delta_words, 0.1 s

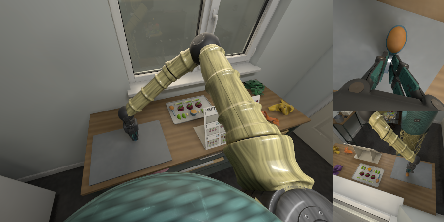R -214 748 447, 1 100 0, 97 -1 26, 14. Base. Head -15 48. Camera 821, 0 74 67, 100 0 0

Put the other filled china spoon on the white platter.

R right 22 up 14 away 12 close 4 B500500500
